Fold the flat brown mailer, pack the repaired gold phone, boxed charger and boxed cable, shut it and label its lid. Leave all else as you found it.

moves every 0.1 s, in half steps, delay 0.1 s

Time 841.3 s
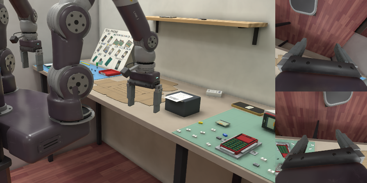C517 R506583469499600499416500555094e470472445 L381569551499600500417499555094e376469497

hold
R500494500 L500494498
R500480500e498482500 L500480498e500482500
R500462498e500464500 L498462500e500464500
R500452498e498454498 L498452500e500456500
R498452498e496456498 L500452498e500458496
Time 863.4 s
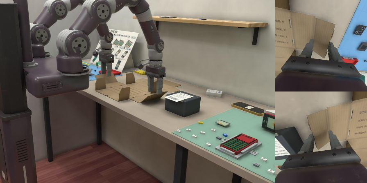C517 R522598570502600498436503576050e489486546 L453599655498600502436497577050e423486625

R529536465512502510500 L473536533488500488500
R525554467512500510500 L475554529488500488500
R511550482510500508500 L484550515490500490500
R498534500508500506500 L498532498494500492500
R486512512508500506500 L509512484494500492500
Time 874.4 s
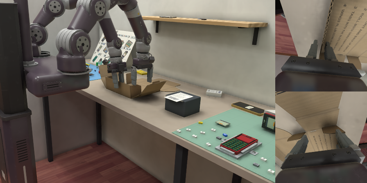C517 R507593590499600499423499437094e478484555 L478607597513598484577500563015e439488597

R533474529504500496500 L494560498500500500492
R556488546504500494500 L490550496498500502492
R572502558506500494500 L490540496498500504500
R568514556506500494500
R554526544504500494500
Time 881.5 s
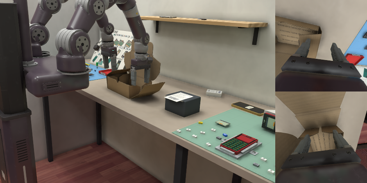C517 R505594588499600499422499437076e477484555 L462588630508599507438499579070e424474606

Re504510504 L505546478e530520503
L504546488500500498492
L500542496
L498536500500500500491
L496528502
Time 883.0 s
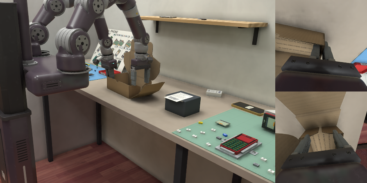C517 R505594588499600499423499437076e477484555 L463603627511599508439501579015e431483609

L500502502502498502494
L500502502502498502504
hold
hold
hold
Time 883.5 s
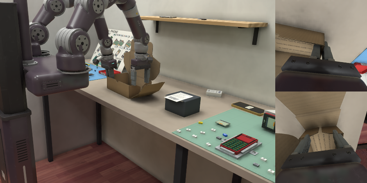C517 R505594588499600499423499437076e477484555 L463603627511599507439501579013e431483609

hold
hold
hold
hold
hold
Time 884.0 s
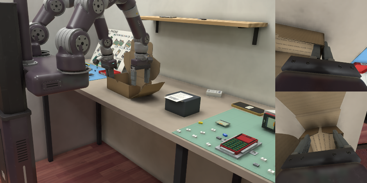C517 R505594588499600499423499437076e477484555 L463603627511599508439501579013e431483609

hold
R496494496 L502502500502498500507
R494476502502500504500
R483464535516502513500
R468464569533504525500 L498502502
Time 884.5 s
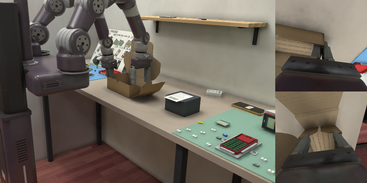C517 R504591589497600501423499437076e476482553 L463603627511599508439500579013e431483608

R459466591543504533500
R455466600545504532497
R449474598535504525500
R445484594525504517497
R441494586514502510500
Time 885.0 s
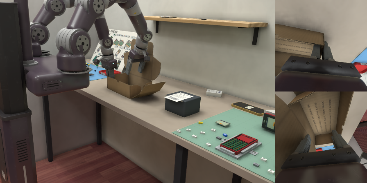C517 R493584614474591534420500440070e476485556 L463603627511599508439500579013e431482608

R439502580506500504497
R439506576
R444508570502500502497
R462516549
R475526531502502500497
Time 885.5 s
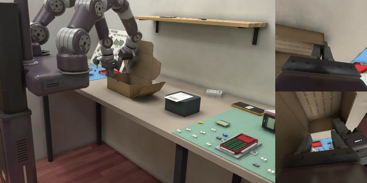C517 R479585633471588537421499439064e470490566 L463603628512599507437502578013e431482610

R485536519
R490538510502506500497
R492540506 L506506494
R494532506500506498497 L504512498
R496528500 L502518498
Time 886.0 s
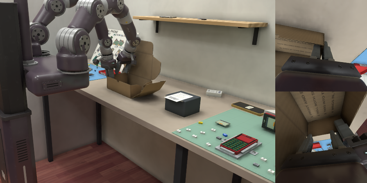C517 R477592635470588537421499439055e470496569 L463603628511599507438501578013e431483609

R498530498500504498497 L502524498
R496538496 L502528498
R498542498498502498497 L502530498
R498542500 L502530498
R498542500496500496497
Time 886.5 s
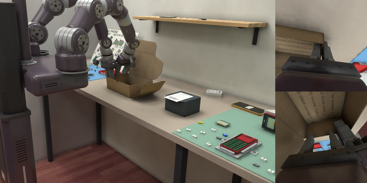C517 R477593635470587539420499440051e471497569 L463604628512599509438500578013e432484609

hold
hold
hold
hold
R500548502496500494497 L502532498
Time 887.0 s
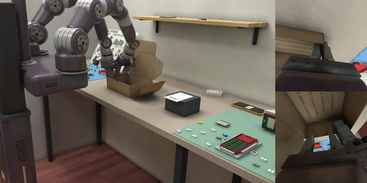C517 R476593635469587539420499440049e471497569 L463604628512599510438500578013e432484609

R500552502 L502534498
R500552502
hold
R500552502
hold
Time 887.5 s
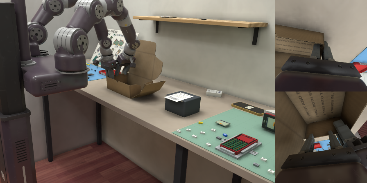C517 R476593635469587539420499440049e472498569 L463604628512599510438500578013e432484609

hold
hold
hold
hold
hold
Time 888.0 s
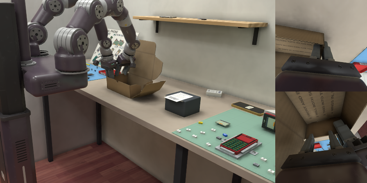C517 R477593635469586539420499440049e472498569 L463604628512599510438500578013e432484609

hold
hold
R500552502 L502534498
L502536498
hold
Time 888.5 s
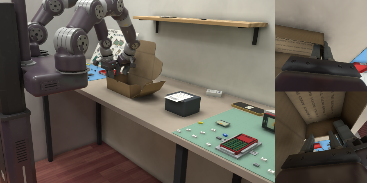C517 R477594635469587539420499440049e472498569 L463604628512599510438500578013e432484609

R500552502
L502534498498500504507
hold
hold
hold
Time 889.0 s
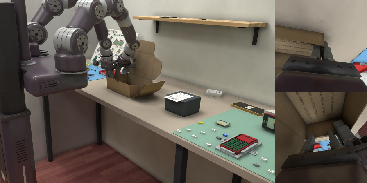C517 R477594635469587539420499440049e472498569 L463605628512599510438499578013e432485609

hold
hold
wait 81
R498524508496496492500 L500524498496502502505
R496498514496492492500 L500516498
R496478514498492494500 L500514498
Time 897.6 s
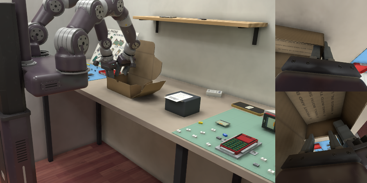C517 R477594635469588536422498438046e471497569 L463605628512599509437500578013e432484609

R498460504500498496500 L500514496
R505446470496510498500
R512442436490520502494
R521448413484530507500
R534464399480538509500
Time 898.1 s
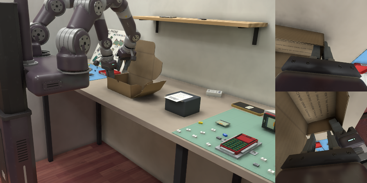C517 R480583624473590535415495447040e469484560 L463605628512599509438500578013e432484609

R548474396476548509500
R556480392474554509500
R560484390474558509500
R562486388472562509500
R566486390472562511500
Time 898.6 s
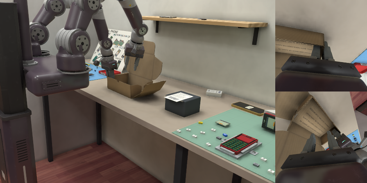C517 R494576595481595527402481498040e472473545 L463605628512599509438500579013e432484609

R570490391476562511500
R576498397480560511500
R583506403482560511500
R587512407484560511500
R587516413486558510500
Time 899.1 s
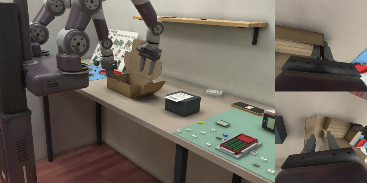C517 R515576569484596521419475554040e482472533 L463605628512599509438500579013e432484609

R573538423490548510500
R556560440496536510500
R533576465500520508500
R510580488504506506500
R488552510
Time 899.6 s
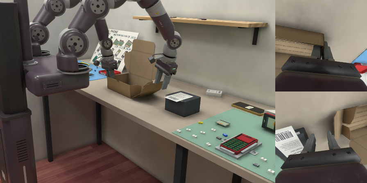C517 R528592556480595524439469573040e497485528 L463605628511599509438500579013e432484609

R475514529500502500530
R465478537496502496500
R465456539492500490500
R460452545488500486500
R452458552485500484500
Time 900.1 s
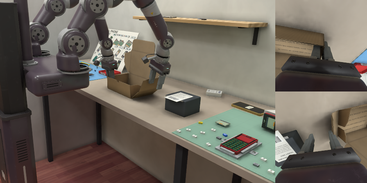C517 R520587566487597518438477575070e488478535 L463605628511599509438500579013e432484609

R448470556485500482500
R448480554487500482500
R450492550487500482500
R451506544489502482500
R459520535496502486500
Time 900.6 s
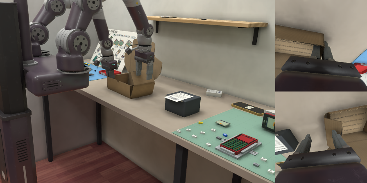C517 R506583580504600506437498577070e473473545 L463605628511599509439500579013e432484609

R467532527502500492500
R471542519506500494500
R475544515508500494494
R480546511
R488546506502500500488
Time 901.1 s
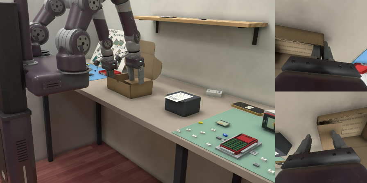C517 R499593586511599509437500577064e471478551 L463605628511599508439500579013e432484609

R496542500
R500536496500500500491
R502528496
R502520496498500500490
R502512496
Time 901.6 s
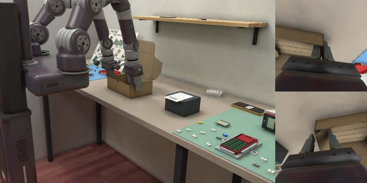C517 R499602585511599509437500577037e473483555 L463605627511599508439500579013e432484609

R502506496500500500487
R502504496
R502500494500500500490
R502500494498500500490
R500500498498498498491
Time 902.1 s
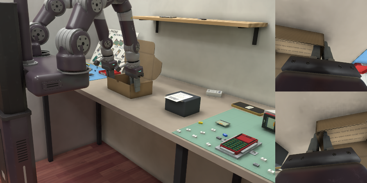C517 R500603585510599510437499578018e474484555 L463605627511599508439500579013e432484609

hold
hold
hold
hold
hold
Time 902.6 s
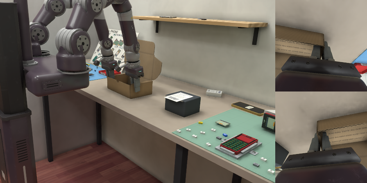C517 R500603584511599510437499578013e474484555 L463605627511599508439500579013e432484609

hold
hold
R498500500498498500507 L498512500500498500517
L498510502
L500500504
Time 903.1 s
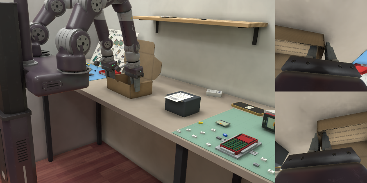C517 R500603585511599510437499577013e474484555 L463606628510599508438500579030e433485609

R498498498 L500486500
L502468500500500500500
L506448502498502502500
L510424506496504502500
L514410504494508504500
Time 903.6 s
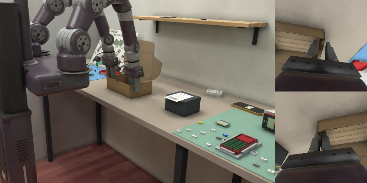C517 R500603585511599510437499577013e474484555 L465595629510599507439500579030e428478607

L526432489490530502500
L539462473488554498500
L549482464486566496500
L553492460486568492497
L558498454490566486500
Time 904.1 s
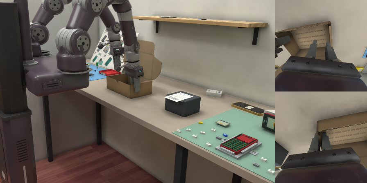C517 R500603585511599510436499577013e474484555 L476585622510599492482510598027e428476605

L566500446493564480497
L572500441495564474500
L576502439497564470497
L578502439497562468500
L576502437495562470497
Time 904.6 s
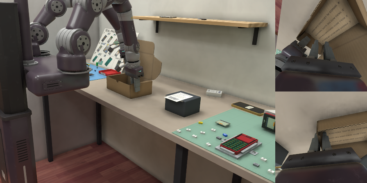C517 R500603585511599510437499577013e474484555 L496585607523595478543511590021e435482602

L574502437495562470500
L570502442497558470497
L551512458497542478500
L529524473498524488497
L508528492500510494500
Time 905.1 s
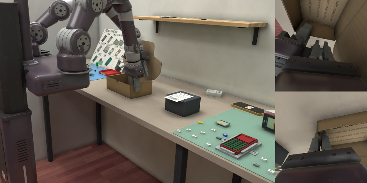C517 R500603584511599510437499577013e474484555 L511588595528589464578501562012e443493600

L496526504500502496497
R498504500 L494524504
R498510500 L494526502500498500497
R498516498 L494528500
R498524498 L492538498
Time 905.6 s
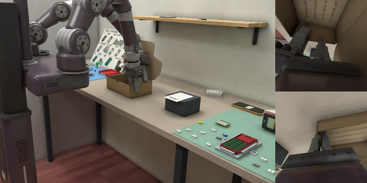C517 R500603585511599510437500577013e475484555 L511593595530588463579499562000e445496601

R498528498 L492546498
R498530500 L492550496
R498524500500500502507 L494546494
hold
hold
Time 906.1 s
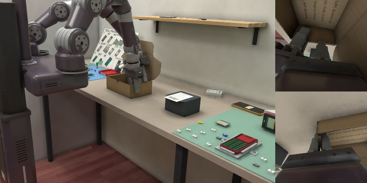C517 R500604585512599510436500577014e475486556 L511594596531587463578498562000e445497602

hold
hold
R498520498498500502516 L494528494
R498518498 L494510494
R502496504 L492488496
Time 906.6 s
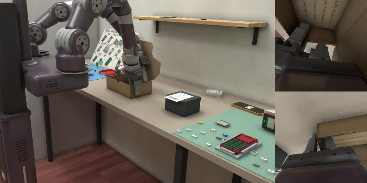C517 R500607584511599508436500577030e475487556 L511594596530588463579499562000e444496601

R498486500 L486468502
R496476496 L477452519
R496464498 L461456535
R498446500 L442474544504496504500
R498434500 L422488547506492508500
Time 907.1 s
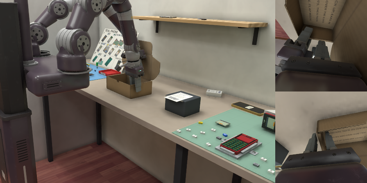C517 R500599584511599509436500577030e473481553 L503585602529589465578500563000e438487603

R498428500 L406492549508490510500
R500434492500498500540 L400490552510490512500
R509456464496482502540 L396492552510490514500
R516482429494464504540 L394492554510488514500
R523492407492454504523 L396492554510488514500
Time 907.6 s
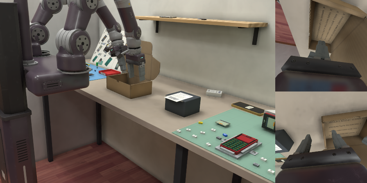C517 R501585577508599509426500568081e470471543 L476582616523594475571501570000e423475607

R526494397490448502500 L396492552510490514500
R526494395490448502500 L394492554510490514500
R524492395490448502500e509496474 L394490554510488514500e455472516
R522492397490450502500 L396490554510488514500
R521494405490454502500 L396492554510488514500
